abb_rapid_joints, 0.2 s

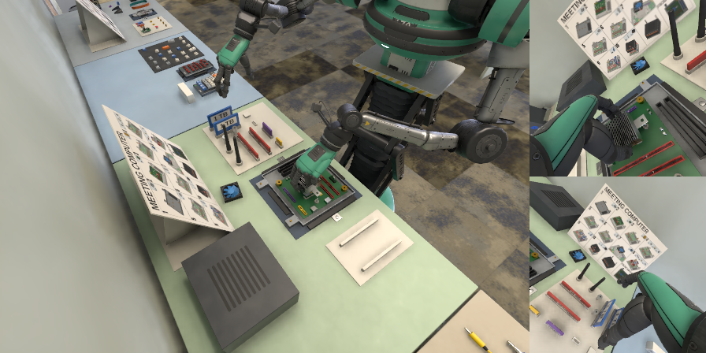R joints -5 53 12 130 46 -83 25, 408 -327 210, -1 0 -100, 100 -1 -1, 96, tips 15 -12 123, 24 106 124, 6 106 126, -10 40 66, -22 39 59. L joints 23 18 -48 105 5 -78 40, 451 9 63, 0 1 -100, -98 20 0, 52, tips 16 -9 125, 23 -76 125, 6 -75 126, -10 -42 56, -22 -41 51. Torso joints 381. Base. Camera 846 295 703, -39 -47 -79, -72 69 -5
T_ROB_R: MoveAbsJ [-5.1,52.8,12.1,130.2,45.7,-82.8,25.2], vmax, fine, tool0;
T_ROB_R: g_MoveTo 96.0;
T_ROB_R: Set_thumb [15.4,-11.7,123.2];
T_ROB_R: Set_index [23.7,105.7,124.3];
T_ROB_R: Set_middle [6.3,106.4,125.6];
T_ROB_R: Set_ring [-9.5,40.1,65.8];
T_ROB_R: Set_little [-21.6,39.3,59.3];
T_ROB_L: MoveAbsJ [23.2,17.5,-47.6,105.0,5.1,-77.5,39.7], vmax, fine, tool0;
T_ROB_L: g_MoveTo 51.7;
T_ROB_L: Set_thumb [15.6,-8.8,124.6];
T_ROB_L: Set_index [23.2,-75.7,125.4];
T_ROB_L: Set_middle [6.2,-75.4,125.6];
T_ROB_L: Set_ring [-10.1,-42.4,56.0];
T_ROB_L: Set_little [-21.8,-41.4,50.8];
Set_torso [381.4];
Set_base [0.0,0.0,0.0];

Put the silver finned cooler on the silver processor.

T_ROB_R: Set_thumb [15.3,-11.8,123.3];
T_ROB_R: Set_index [24.2,105.7,124.2];
T_ROB_R: Set_middle [6.3,106.6,125.6];
T_ROB_R: Set_ring [-9.6,40.1,65.4];
T_ROB_R: Set_little [-21.4,39.3,59.0];
T_ROB_L: MoveAbsJ [22.6,18.4,-47.1,105.0,5.8,-75.5,39.4], vmax, fine, tool0;
T_ROB_L: g_MoveTo 37.0;
T_ROB_L: Set_thumb [17.4,-45.5,117.4];
T_ROB_L: Set_index [21.6,-58.3,122.1];
T_ROB_L: Set_middle [5.7,-57.0,119.9];
T_ROB_L: Set_ring [-10.6,-41.9,56.5];
T_ROB_L: Set_little [-21.4,-41.4,50.8];
Set_base [0.0,0.1,0.0];
